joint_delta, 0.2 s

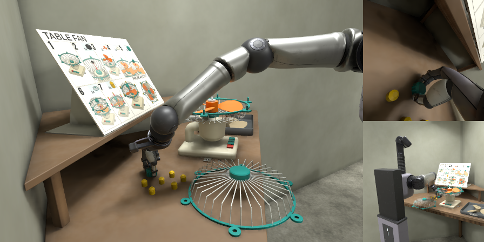R joints 95 -6 41 51 -93 -64 109, 629 -12 774, 0 0 -100, 71 -70 0, 24, tips 12 22 104, 21 57 105, 6 58 105, -8 34 50. Torso joints 715. Base. Camera 349 541 1096, 30 -92 -27, -95 -30 -4

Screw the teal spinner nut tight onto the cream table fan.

R500500500500500500500485t502523492i498487496m500488496r500500498 B500500500
